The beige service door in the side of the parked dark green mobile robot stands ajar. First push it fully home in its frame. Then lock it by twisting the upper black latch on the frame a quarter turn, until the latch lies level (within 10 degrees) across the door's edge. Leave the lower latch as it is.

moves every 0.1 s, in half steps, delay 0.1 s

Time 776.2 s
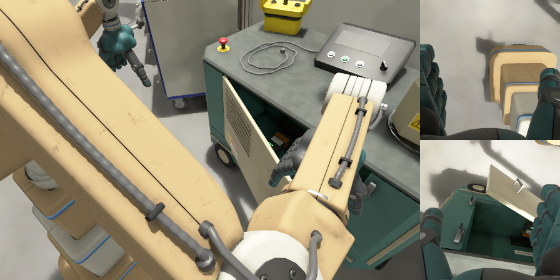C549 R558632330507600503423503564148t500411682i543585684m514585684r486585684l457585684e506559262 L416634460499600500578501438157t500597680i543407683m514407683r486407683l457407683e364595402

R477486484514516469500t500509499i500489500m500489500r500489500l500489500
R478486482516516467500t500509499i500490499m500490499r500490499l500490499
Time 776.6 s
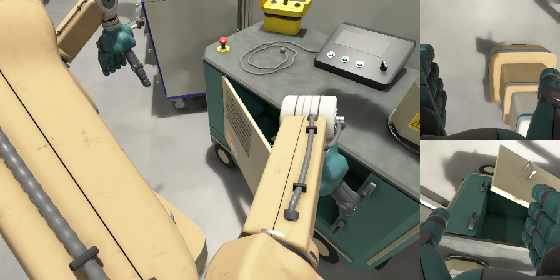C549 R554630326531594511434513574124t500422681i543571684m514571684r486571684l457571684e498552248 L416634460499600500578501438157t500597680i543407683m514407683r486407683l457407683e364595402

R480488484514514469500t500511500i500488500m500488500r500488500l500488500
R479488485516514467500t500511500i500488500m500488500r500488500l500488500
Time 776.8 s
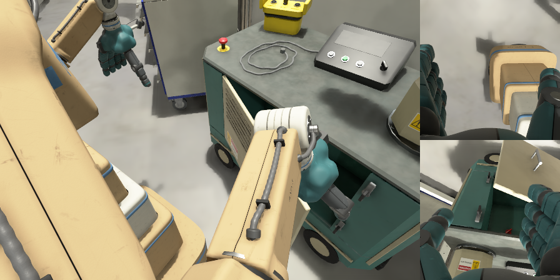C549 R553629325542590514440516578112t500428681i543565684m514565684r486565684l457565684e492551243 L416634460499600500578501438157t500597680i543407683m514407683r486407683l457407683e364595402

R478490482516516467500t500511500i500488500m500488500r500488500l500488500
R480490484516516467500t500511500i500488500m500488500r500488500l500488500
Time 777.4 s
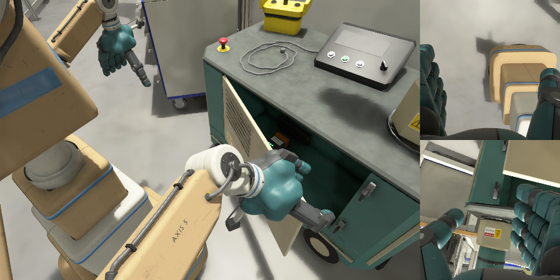C549 R548625320573566518461518590079t500445681i543549684m514549684r486549684l457549684e459562238 L416634460499600500578501438157t500597680i543407683m514407683r486407683l457407683e365595402

R481492482514516466500t500502500i500498500m500498500r500498500l500498500
R480492484514516466500t500505500i500498500m500498500r500498500l500498500
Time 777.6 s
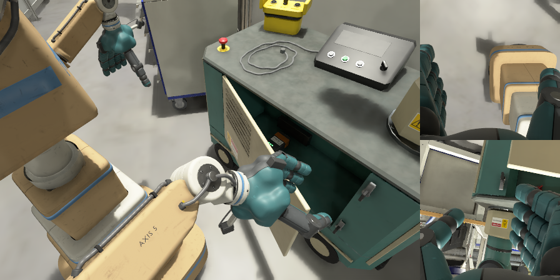C549 R546625318582555517469517593077t500445680i543547684m514547684r486547684l457547684e446567241 L416634460499600500578501438157t500597680i543407683m514407683r486407683l457407683e365595402

R480492484514518466500t500505500
R481492485514518466500t500505500i500497500m500497500r500497500l500497500
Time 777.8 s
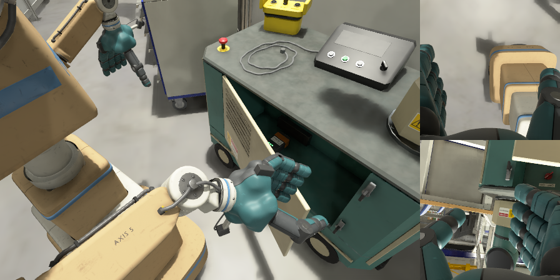C549 R544624316589544515476515596074t500447680i543547684m514547684r486547684l457547684e434570246 L416634460499600500578501438157t500597680i543407683m514407683r486407683l457407683e365595402

R481494485513516467500t500512498i500495499m500495499r500495499l500495499
R481496485513516467500t500502500i500499500m500499500r500499500l500499500
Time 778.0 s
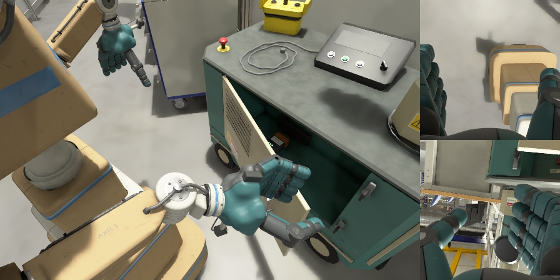C549 R543622314594532511484512598070t500450680i543545684m514545684r486545684l457545684e425572252 L416634460499600500578501438157t500597680i543407683m514407683r486407683l457407683e365595402

R481494485514516466500i500502500m500502500r500502500l500502500
R483492486514516466500
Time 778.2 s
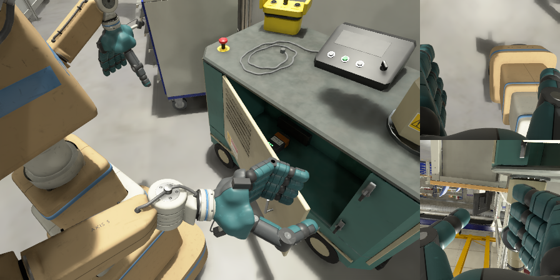C549 R541622313598520507491509599065t500453680i543544683m514544683r486544683l457544683e419574257 L416634460499600500578501438157t500597680i543407683m514407683r486407683l457407683e365595402

R485492490512514472500
R488494492510512478500
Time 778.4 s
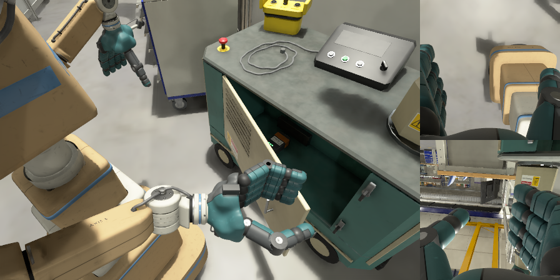C549 R539621311600508502497504600068t500452680i543546683m514546683r486546683l457546683e416576263 L416634460499600500578501438157t500597680i543407683m514407683r486407683l457407683e365595402

R493496493506508485500
hold
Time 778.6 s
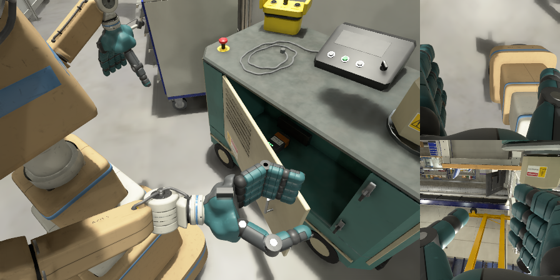C549 R538621310600501499501500600069t500451680i543546683m514546683r486546683l457546683e415578266 L416634460499600500578501438157t500597680i543407683m514407683r486407683l457407683e365595402

hold
hold
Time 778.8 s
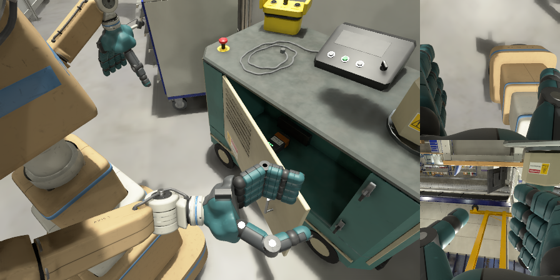C549 R538621310600500498502500600069t500451680i543546683m514546683r486546683l457546683e415579267 L416634460499600500578501438157t500597680i543407683m514407683r486407683l457407683e365595402

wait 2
R498496499
R497494498
hold
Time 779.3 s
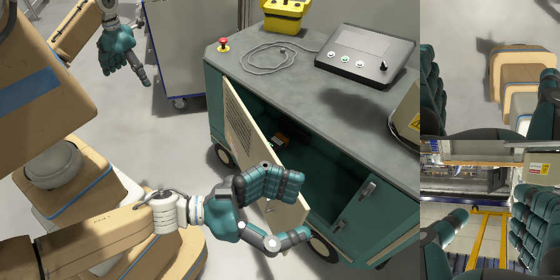C549 R538620310600500498502500600069t500451680i543546683m514546683r486546683l457546683e415579267 L416634460499600500578501438157t500597680i543407683m514407683r486407683l457407683e365595402

hold
hold
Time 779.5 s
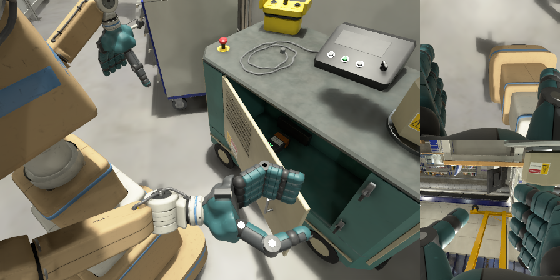C549 R538620310600500498502500600069t500451680i543546683m514546683r486546683l457546683e415578267 L416634460499600500578501438157t500597680i543407683m514407683r486407683l457407683e365595402

L500500500
R498504499e501508503 L500506500e500506500
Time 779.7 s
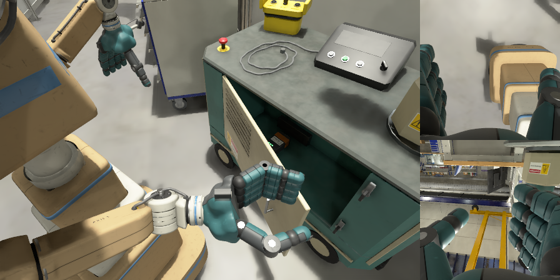C549 R538620310600500498502500600069t500451680i543546683m514546683r486546683l457546683e415578267 L416634460499600500578501438157t500597680i543407683m514407683r486407683l457407683e365595402

R498514499e501516503 L498514499e500516500
R498524499e501528503 L497524498e499528502
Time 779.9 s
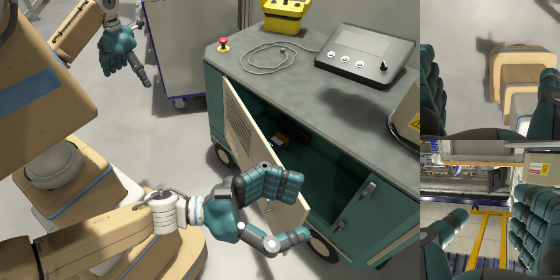C549 R538621310600500498502500600069t500451680i543546683m514546683r486546683l457546683e415579267 L416635460499600500578501438157t500597680i543407683m514407683r486407683l457407683e365595402

R498532499e502536501 L498534499e499538502
R498542499e502542501 L498544499e500542500
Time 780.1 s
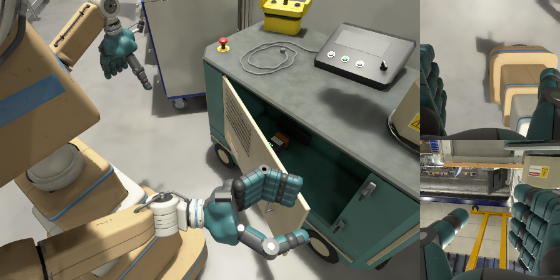C549 R538625310600500498502500600069t500451680i543546683m514546683r486546683l457546683e415581267 L416639460499600500578501438157t500597680i543407683m514407683r486407683l457407683e365598402

R498550499e505544503 L498550499e499544497
R500548500e505544503 L498550499e498544499
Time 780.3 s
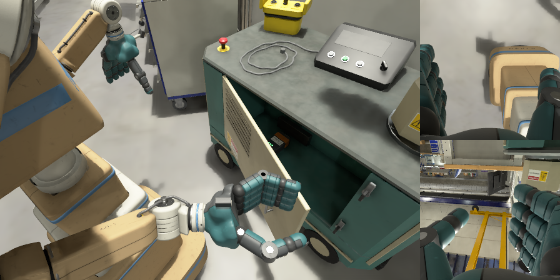C549 R538630310600500498502500600069t500451680i543546683m514546683r486546683l457546683e415586267 L416644460499600500578501438157t500597680i543407683m514407683r486407683l457407683e365603402

R499542502e501542503 L498542499e497544501
R497540501e499540502 L498538499e499544502
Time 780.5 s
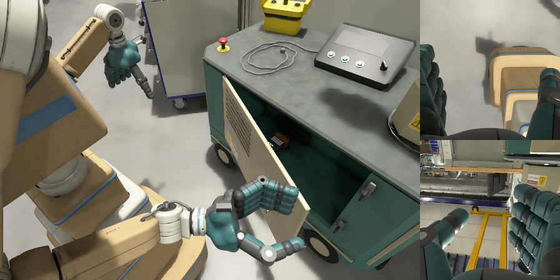C549 R538635310600500498502500600069t500451680i543546683m514546683r486546683l457546683e416591267 L416650460499600500578501438157t500597680i543407683m514407683r486407683l457407683e365607402

R497540498e500540500 L498540499e499544502
R498540499e502540501 L497544498e500544500
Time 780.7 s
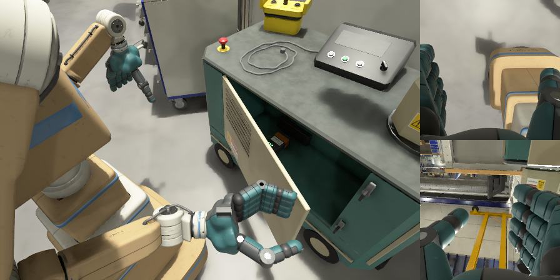C549 R538640310600500498502500600069t500451680i543546683m514546683r486546683l457546683e416595268 L416654460499600500578501438157t500597680i543407683m514407683r486407683l457407683e365612402

R498540499e502540501 L495548497499500502500e498544499
R498538499e502540501 L496546495e499542502
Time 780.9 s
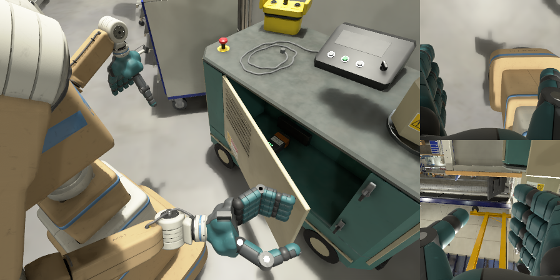C549 R538645310600500498502500600069t500451680i543546683m514546683r486546683l457546683e416600268 L415659460499600500578501438157t500597680i543407683m514407683r486407683l457407683e364617402

R498538499e502540501 L496546495497500501500e499542502
R500536500e502538501 L496544495e499542502
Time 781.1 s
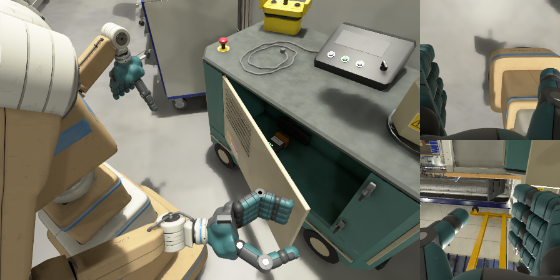C549 R538649310600500498502500600069t500451680i543546683m514546683r486546683l457546683e416604268 L415665459498600499578501438157t500597680i543407683m514407683r486407683l457407683e364622401

R498538499e502538501 L495546497499500502500e500542500
R498538499e502538501 L496546495499500502500e500542500
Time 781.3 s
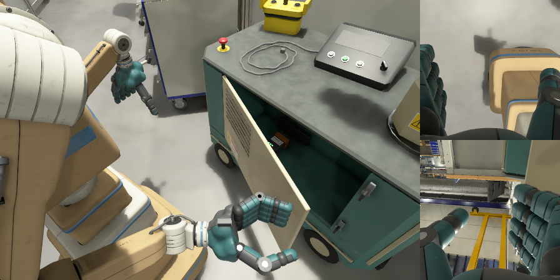C549 R538654310600500498502500600069t500451680i543546683m514546683r486546683l457546683e416608268 L415670459498600498578500438157t500597680i543407683m514407683r486407683l457407683e364626401

R498538499e502538501 L496548495e500544500
R500538500e502540501 L495548494499500502500e498544499
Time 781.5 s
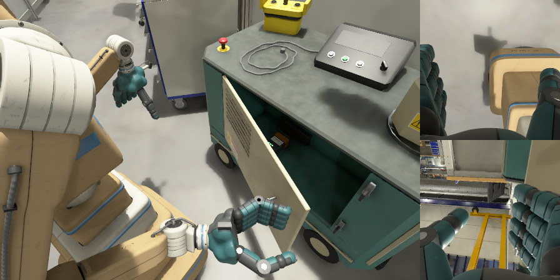C549 R538658310600500498502500600069t500451680i543546683m514546683r486546683l457546683e417612268 L414675458497600497578500438157t500597680i543407683m514407683r486407683l457407683e364631401

R500540500e502540501 L495550494496500502500e499544502
R498540499e503540502 L495550494e499544502
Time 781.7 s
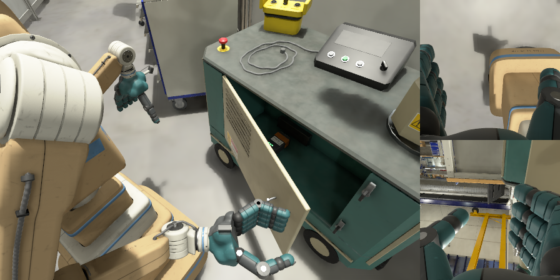C549 R538663310600500498502500600069t500451680i543546683m514546683r486546683l457546683e417616268 L414681458497600497578501438157t500597680i543407683m514407683r486407683l457407683e364636401

R498536499e502538501 L493548495499500502500e498544499
R498534499e502538501 L495546494499500502500e500544500
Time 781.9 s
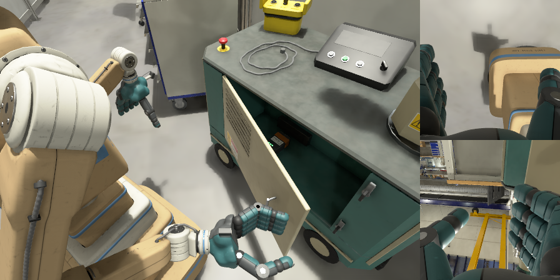C549 R538667310600500498502500600069t500451680i543546683m514546683r486546683l457546683e417621268 L413687457496600495578500438157t500597680i543407683m514407683r486407683l457407683e364640401

R500532500e500536500 L495540494497500501500e501544503
R500522500e500530500 L496530495497500501500e501538506
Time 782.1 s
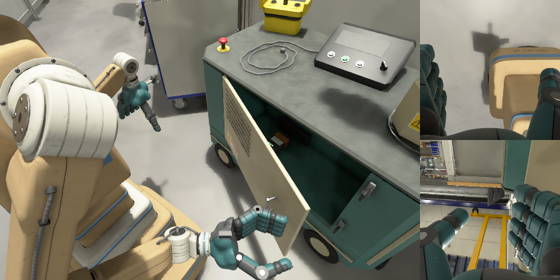C549 R538671310600500498502500600069t500451680i543546683m514546683r486546683l457546683e417625268 L413692457495600495578500438157t500597680i543407683m514407683r486407683l457407683e364645400

R500510500e500518500 L497516498499500502500e502522504
L498504499
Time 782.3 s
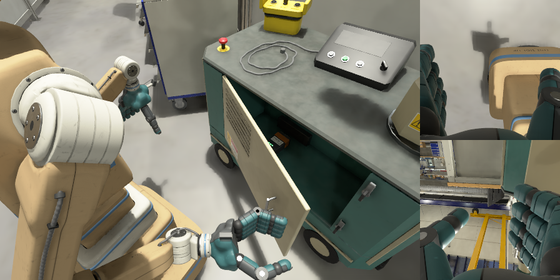C549 R538674310600500498502500600069t500451680i543546683m514546683r486546683l457546683e417628268 L413695456495600494578500438157t500597680i543407683m514407683r486407683l457407683e363650401

hold
hold
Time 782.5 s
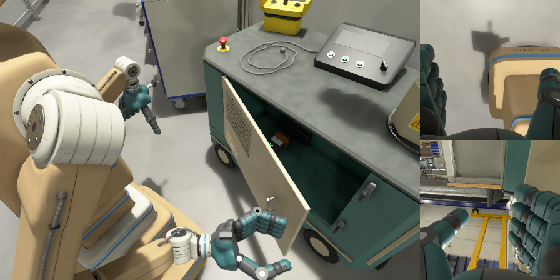C549 R538674310600500498502500600069t500451680i543546683m514546683r486546683l457546683e417629268 L413695456495600494578501438157t500597680i543407683m514407683r486407683l457407683e363651401

hold
hold
R524500519500494500500
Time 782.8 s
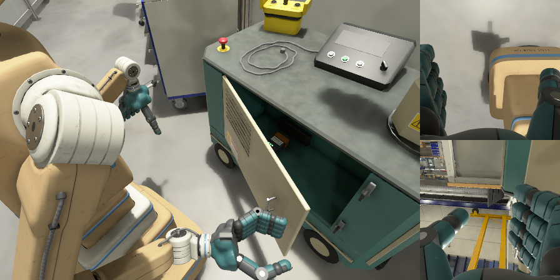C549 R538674310600500498502500600069t500451680i543546683m514546683r486546683l457546683e417629268 L413695456494600494578501438157t500597680i543407683m514407683r486407683l457407683e364650401

R549500539500486500500
R557500551500484500500
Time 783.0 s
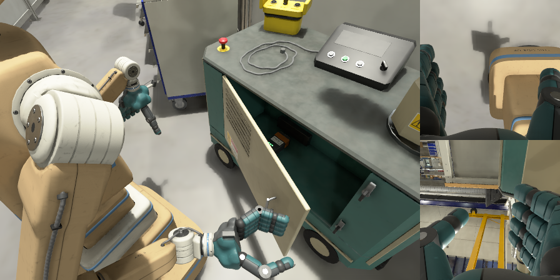C549 R541674313600499501499500600069t500451680i543546683m514546683r486546683l457546683e419629267 L412695456495600494578500438157t500597680i543407683m514407683r486407683l457407683e364650401

R553502554502484501500
R560500544502482501500
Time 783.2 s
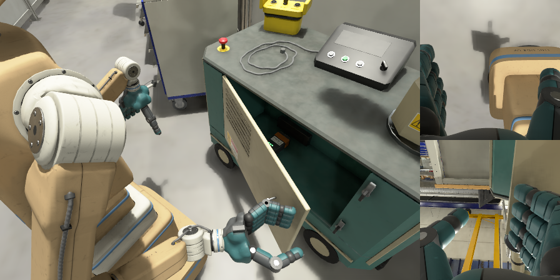C549 R548674319600499507493500600069t500451680i543546683m514546683r486546683l457546683e426632266 L413695456494600494578501438157t500597680i543407683m514407683r486407683l457407683e364650401

R568500528500480500500
R576500523499480502500
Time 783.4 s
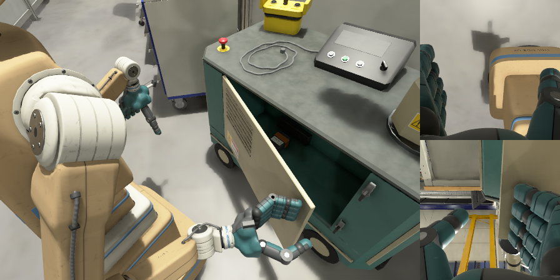C549 R554674323599499514486500599069t500451680i543546683m514546683r486546683l457546683e433634266 L413695456495600494578501438157t500597680i543407683m514407683r486407683l457407683e364650401

R576498523499480502500
R577496526500478500500
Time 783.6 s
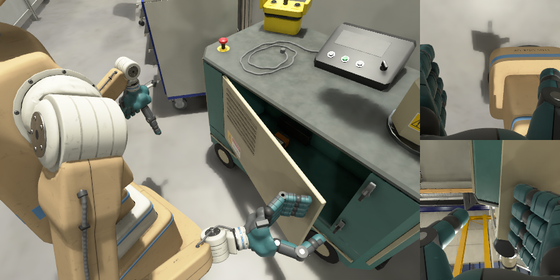C549 R563675326598500522478500598069t500451680i543546683m514546683r486546683l457546683e443634263 L413695456494600494578501438157t500597680i543407683m514407683r486407683l457407683e363650401

R577498526502480501500
R574498530501480503500
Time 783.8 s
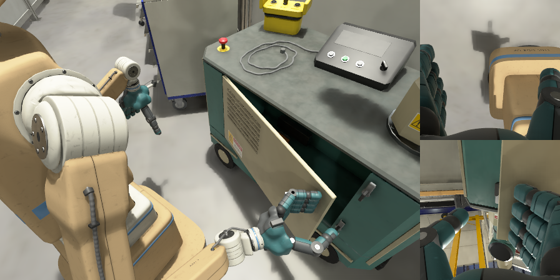C549 R571675329595499530470500595069t500451680i543546683m514546683r486546683l457546683e453633261 L413695456494600494578501438157t500597680i543407683m514407683r486407683l457407683e363650401

R573496531499480502500
R572496533500480500500
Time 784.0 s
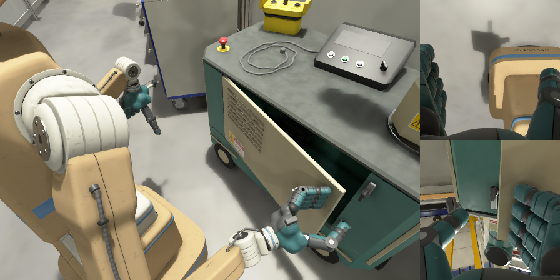C549 R580675333593500537463500593069t500451680i543546683m514546683r486546683l457546683e463633260 L413695456494600494578501438157t500597680i543407683m514407683r486407683l457407683e363650401

R571498535500480500500
R567498534499482502500
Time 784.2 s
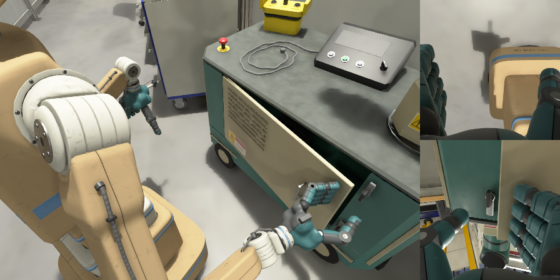C549 R588675337590499544456500590069t500451680i543546683m514546683r486546683l457546683e471632262 L413695456494600494578501438157t500597680i543407683m514407683r486407683l457407683e363650401

R560496532499484502500
R548496529499486502500
